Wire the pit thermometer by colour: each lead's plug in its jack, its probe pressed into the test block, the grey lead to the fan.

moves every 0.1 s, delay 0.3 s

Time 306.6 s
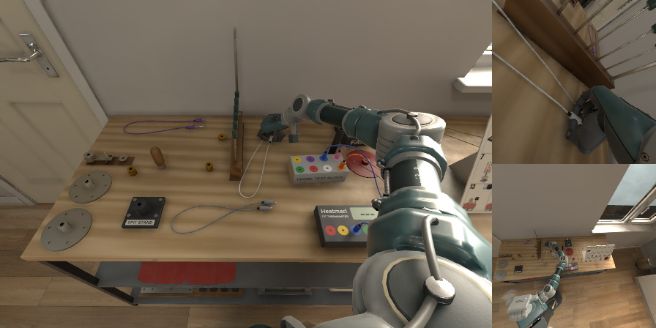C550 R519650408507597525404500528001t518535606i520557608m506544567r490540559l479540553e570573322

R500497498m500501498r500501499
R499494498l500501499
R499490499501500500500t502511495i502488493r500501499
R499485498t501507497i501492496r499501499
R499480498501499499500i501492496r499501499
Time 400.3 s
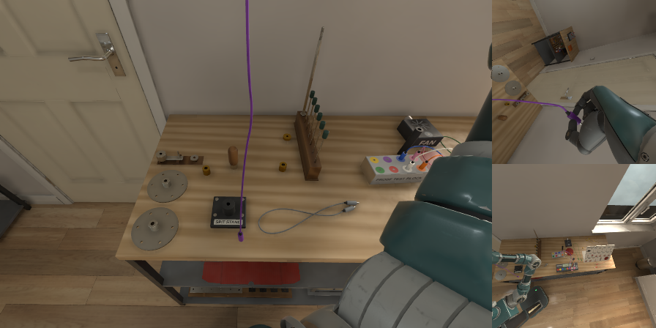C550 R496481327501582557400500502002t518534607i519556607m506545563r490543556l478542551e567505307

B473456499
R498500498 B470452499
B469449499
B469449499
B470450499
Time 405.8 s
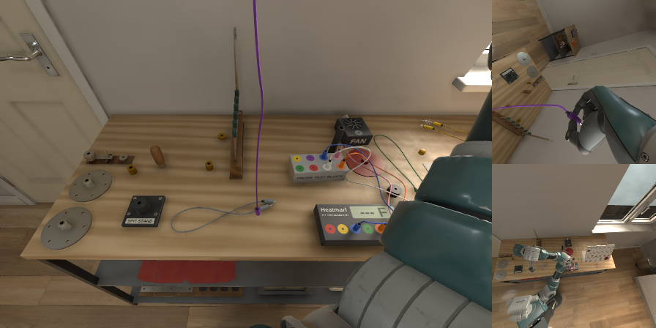C550 R496481327501582558400499502002t518534607i519556607m506545563r490543556l478542551e567505307

hold
hold
hold
hold
hold
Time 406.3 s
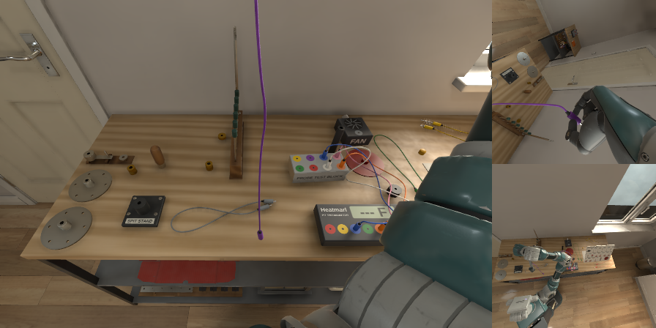C550 R496481327501582558400499502002t518534607i519556607m506545563r490543556l478542551e567505307

hold
hold
hold
hold
hold
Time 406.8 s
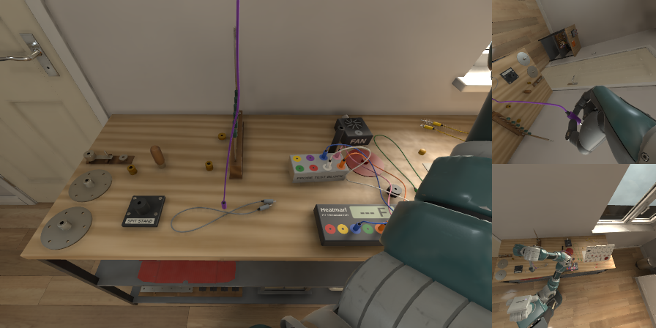C550 R496481327501582558400499502002t518534607i519556607m506545563r490543556l478542551e567505307

hold
hold
hold
hold
hold
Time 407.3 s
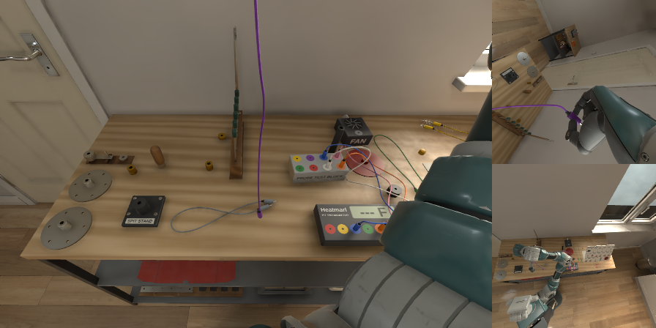C550 R496481327501582558400499502002t518534607i519556607m506545563r490543556l478542551e567505307

hold
hold
hold
hold
hold
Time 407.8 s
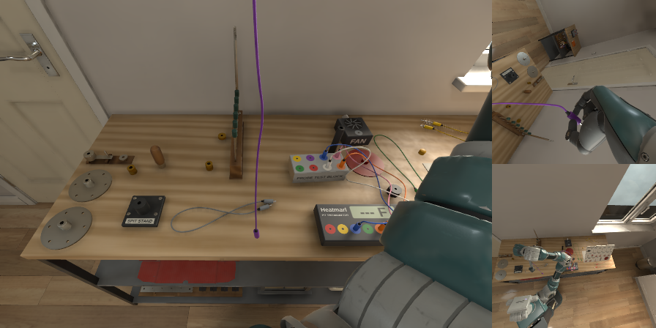C550 R496481327501582558400499502002t518534607i519556607m506545563r490543556l478542551e567505307

hold
hold
hold
hold
hold
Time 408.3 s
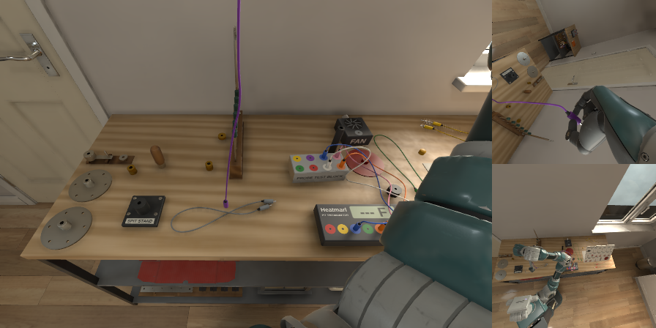C550 R496481327501582558400499502002t518534607i519556607m506545563r490543556l478542551e567505307

hold
hold
hold
hold
hold
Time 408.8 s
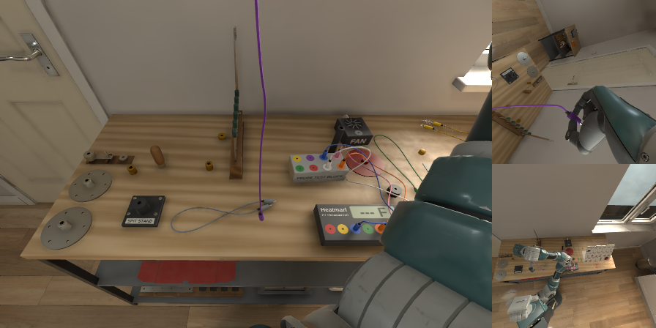C550 R496481327501582558400499502002t518534607i519556607m506545563r490543556l478542551e567505307

hold
hold
hold
hold
hold
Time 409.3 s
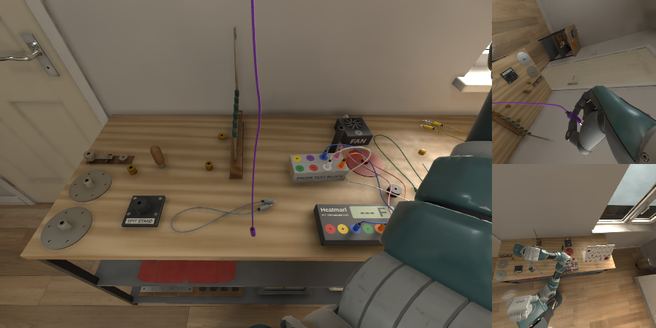C550 R496481327501582558400499502002t518534607i519556607m506545563r490543556l478542551e567505307

hold
hold
hold
hold
hold
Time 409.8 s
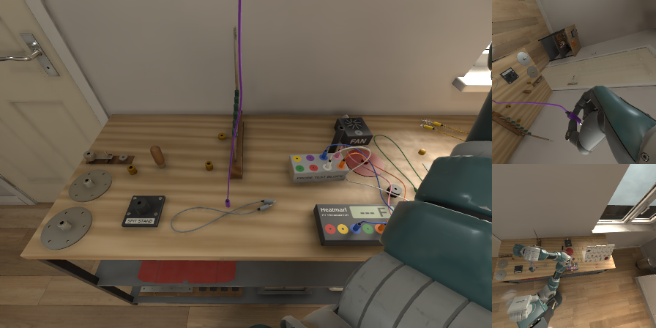C550 R496481327501582558400499502002t518534607i519556607m506545563r490543556l478542551e567505307

hold
hold
hold
hold
hold
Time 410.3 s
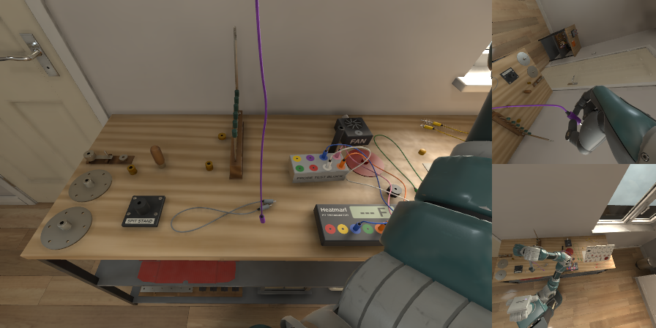C550 R496481327501582558400499502002t518534607i519556607m506545563r490543556l478542551e567505307

hold
hold
hold
hold
hold
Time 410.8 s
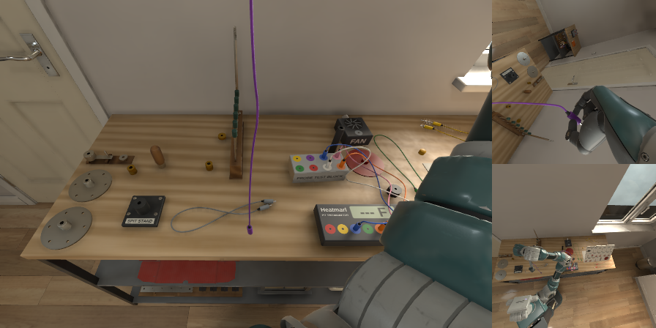C550 R496481327501582558400499502002t518534607i519556607m506545563r490543556l478542551e567505307

hold
hold
hold
hold
hold
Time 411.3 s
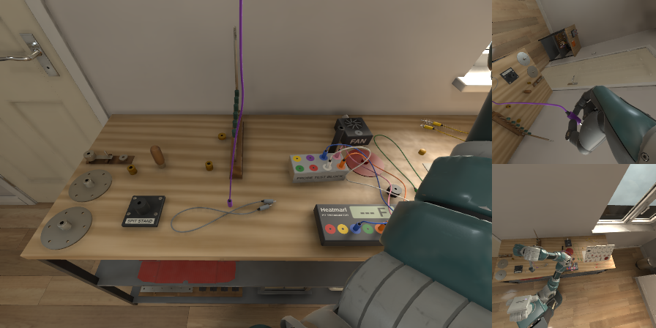C550 R496481327501582558400499502002t518534607i519556607m506545563r490543556l478542551e567505307

hold
hold
Rt500507496i501494497
hold
hold
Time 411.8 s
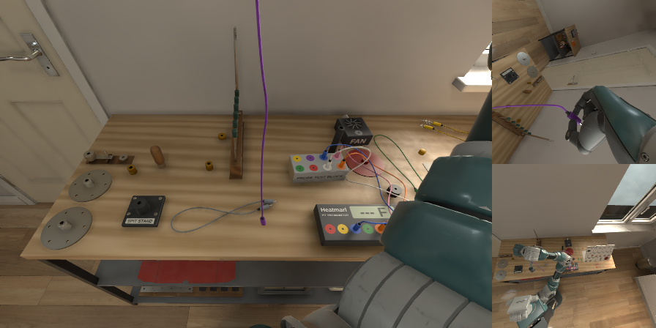C550 R496481327501582558400499502002t518534607i519556607m506545563r490543556l478542551e567505307

hold
hold
hold
hold
R499505497
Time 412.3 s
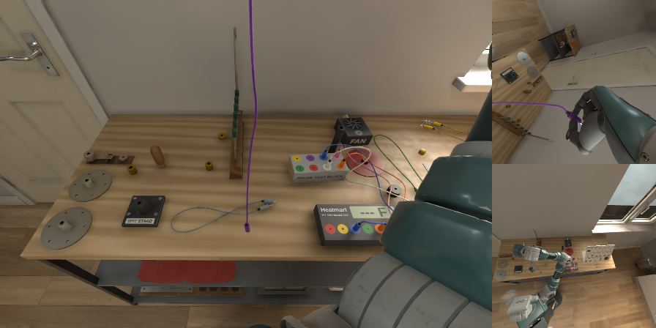C550 R496481327501582558400499502001t517534606i518557608m506545563r490543556l478542551e567505307

R499512496
R498520496
R497524496500499500500
R497527496
R497527495t501505498
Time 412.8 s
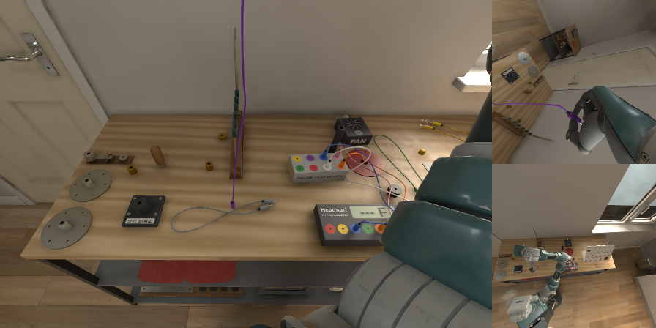C550 R496484326501582558400499502001t517534606i518557608m506545563r490543556l478542551e568506308

R498523495
R498517496
R499509497
hold
hold
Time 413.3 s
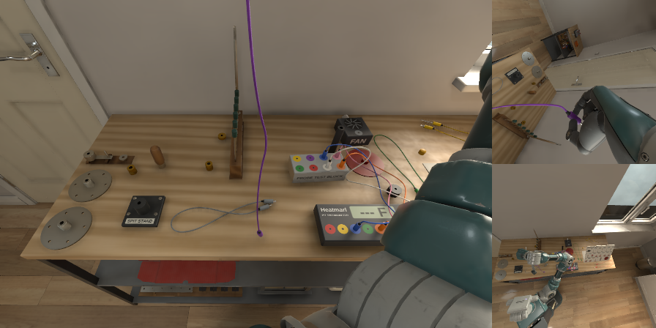C550 R494497325500582558400499501001t517534606i518557608m506545563r490543556l478542551e573514310

R499499498500500499500
hold
hold
hold
R500499498
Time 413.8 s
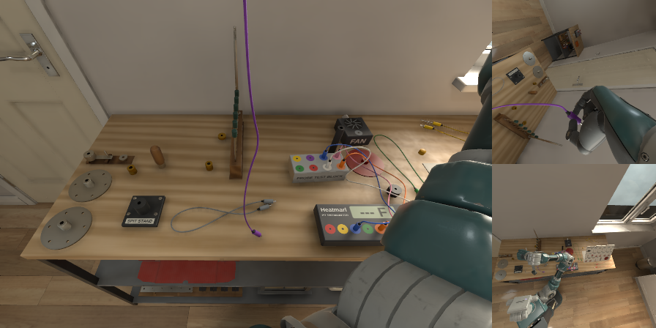C550 R494499325501582558400500501001t517534606i518557608m506545563r490543556l478542551e574515310

hold
hold
hold
hold
R503499498501499500500
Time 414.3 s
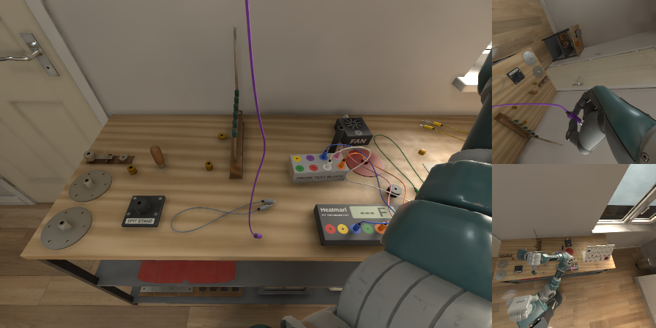C550 R494499325501582558400500501001t517534606i518557608m506545563r490543556l478542551e574515310

R508499499502498501500
R516498501503496501500e516511495
R523499502503494502500
R531499504503492503500
R537501507503491504500
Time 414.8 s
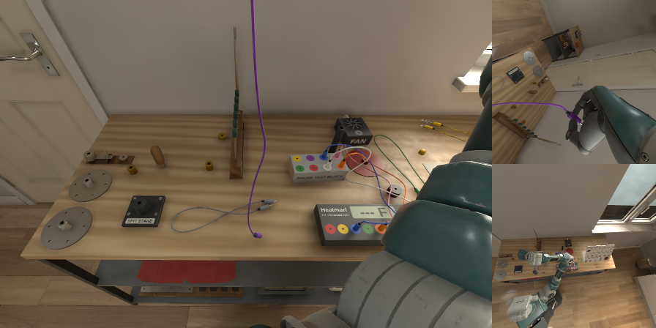C550 R496498325499581559400500499001t517534606i518557608m506545563r490543556l478542551e575516310

R542505511503490504500
R545509514502489504500
R544515517501488504500
R540519519499488504500
R533522519497490503500
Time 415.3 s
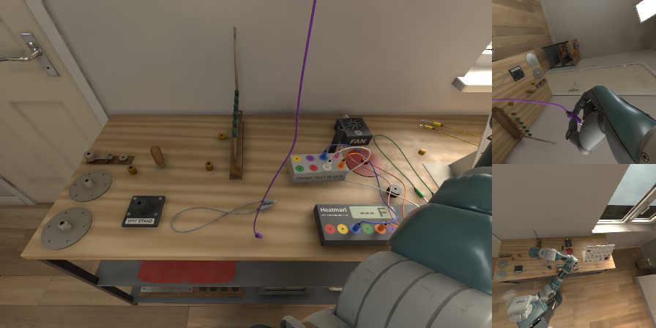C550 R516500330484577562402494482001t517534606i518557608m506545563r490543556l478542551e589531305

R527522518496491501500i502493496
R519520515497493500500
R513517513497495500500
R508513508498497499500
R505509505498498499500
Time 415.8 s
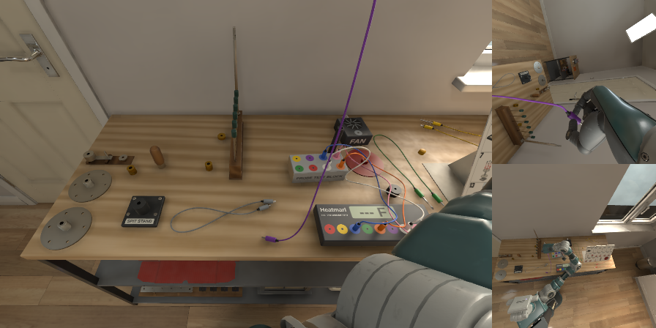C550 R531509339470578555406488467001t517534606i519557608m506545563r490543556l478542551e596543300

R502504501
hold
hold
hold
hold
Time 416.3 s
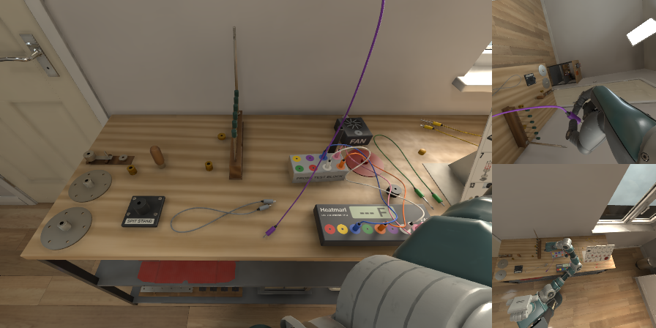C550 R534515343468580551408487463001t517534606i520557608m506545563r490543556l478542551e598546298

hold
hold
hold
hold
hold
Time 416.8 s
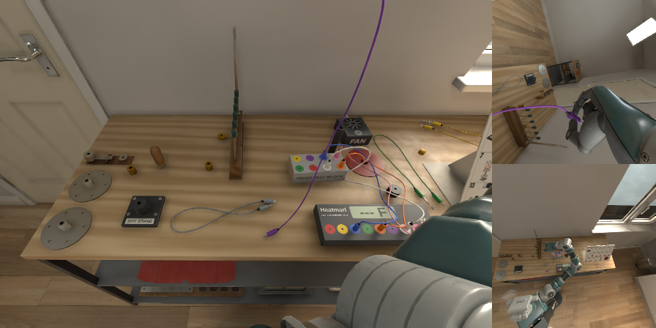C550 R534515342469580551408488463001t517534606i520557608m506545563r490543556l478542551e598546298

hold
hold
hold
hold
hold
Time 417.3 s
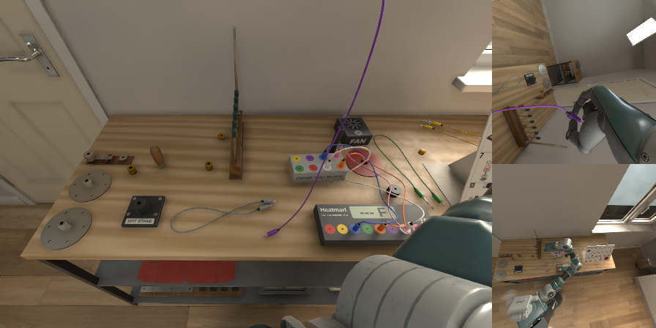C550 R534515342469580551408488463001t517534606i520557608m506545563r490543556l478542551e598546299

hold
R499503501500499499500
R499507503500498498500
R499514507500497496500
R499520510500497494500
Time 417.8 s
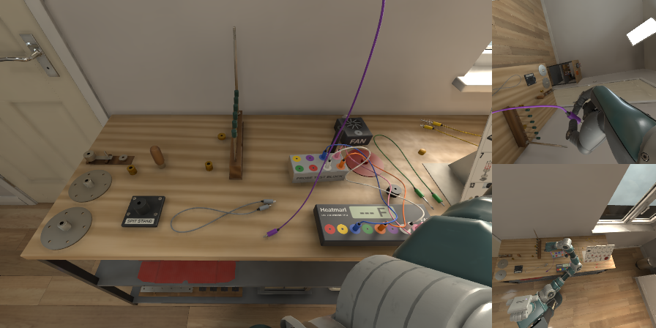C550 R534515342469580551408488463001t517534606i520557608m506545563r490543556l478542551e598546299

R499528514500496491500t502505498i500493495
R498534517500494489500
R497542520500493487500
R495548521500492485500
R494551520501491483500
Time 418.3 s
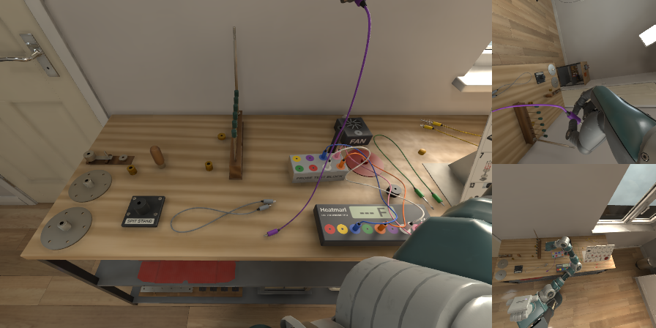C550 R534525348474583549410497458001t518534606i519556607m506545563r490543556l478542551e597547299

R493553519502491483500
R492554516502491484500t500507497i501492495
R490554512502491486500t501509496i502491494e497502502
R487554507502490488500t500510495i502490493e498501502
R486553503502489490500t501512494i503488492
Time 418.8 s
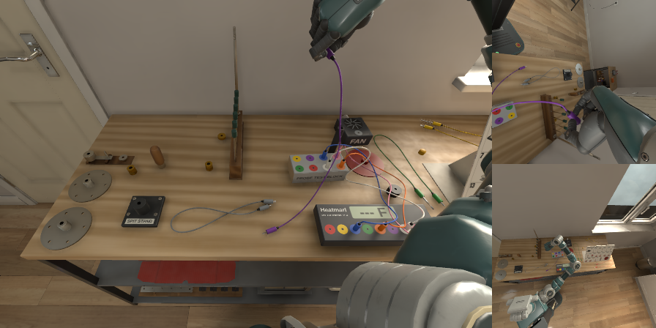C550 R532550359490588547419520445002t519534606i519556607m506545563r490543556l478542551e596548301

R484554499501489492500t501513494i503487492
R483554496500489494500t501514493i503486491
R480553492498489497500
R479552490496488500500
R477551487494488502500
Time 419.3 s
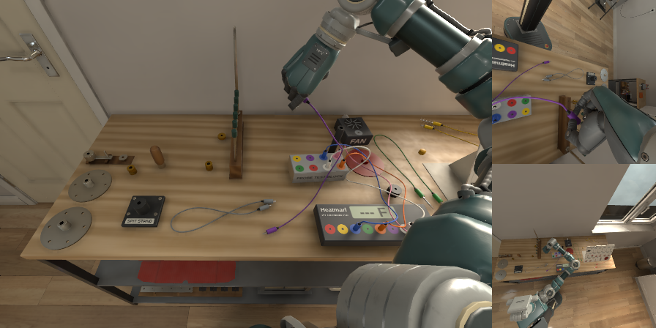C550 R526578362498588548435535432001t519534606i519556607m506545563r490543556l478542551e594550303

R476551486492487502500
R475550485490487503500
R475549485489487504500t501511495i503488492e482505518
R477547485488488504500t500509496i502489493e481507519
R478545485488489504500t500508497i502491494e477508520
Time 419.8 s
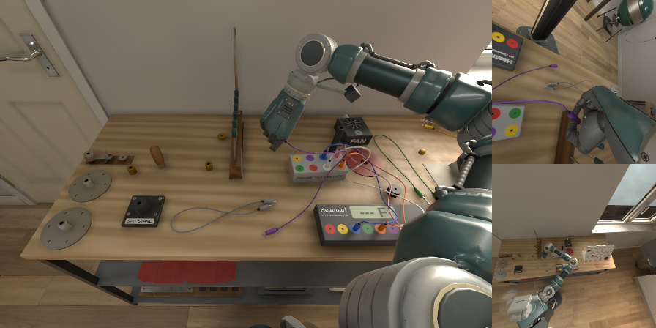C550 R514604357488592537452528417001t519535606i519556607m506545563r490543556l478542551e591553308

R481543487489491503500t500504499i502493496
R483539489491492502500
R488536491494494501500t500505498
R491532493496495501500
R495526496497497501500
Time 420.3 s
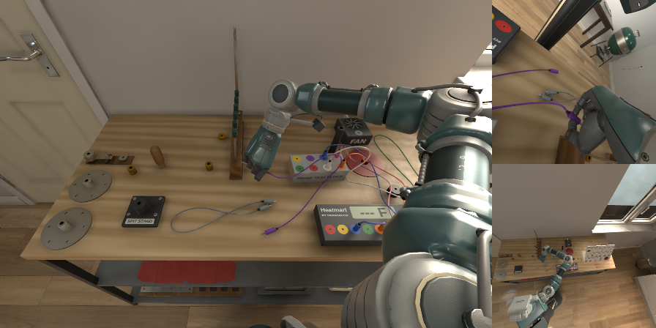C550 R503628350477596515467507406002t518534607i519556607m506545563r490543556l478542551e581557317

R497522498
R499517499
R500513498
R500508499
R500505499e497499502
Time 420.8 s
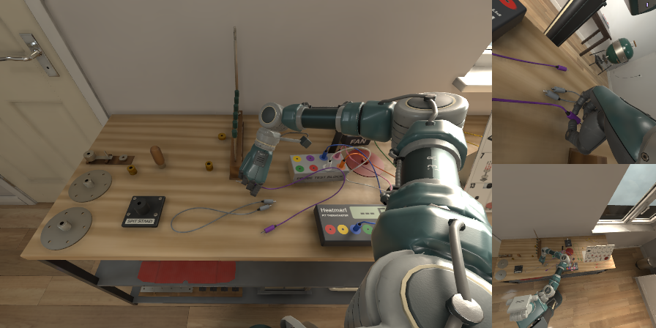C550 R500644347475597507473500404002t518534607i520556607m506545563r490543556l478542551e573564322

hold
hold
hold
hold
hold
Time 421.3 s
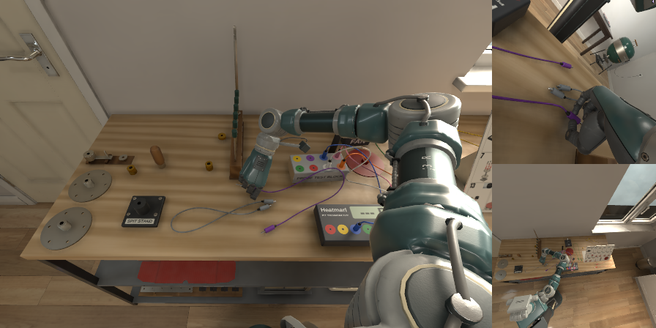C550 R500646347475597507473500404002t518534607i520556607m506545563r490543556l478542551e572564323

hold
hold
R500499500
hold
R499499499
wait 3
R500500499
R500502499
R500504498
R499505498
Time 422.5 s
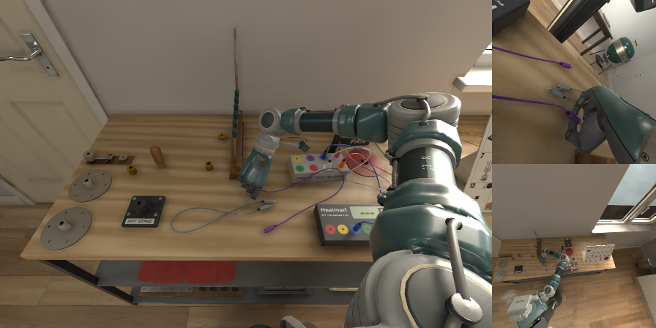C550 R500646348475597507473500404002t518534607i520556607m506545563r490543556l478542551e572564323

R500505498
R500505498
R500505498t501506497i500494496
R499505498
R499506498
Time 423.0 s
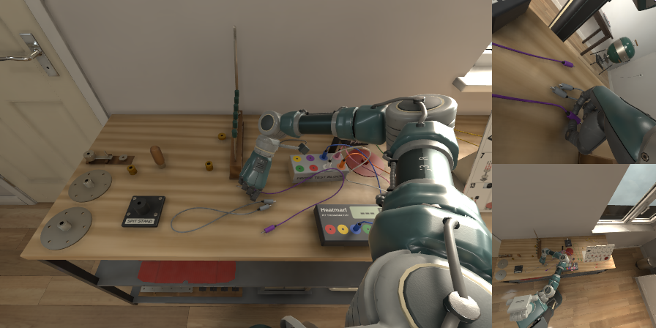C550 R500649347475597507473500404002t518534607i520556607m506545563r490543556l478542551e571565323

R500499499t502507497i501493496
Rt501508497i501492496
hold
Rt501509496i502491495
Rt501509497
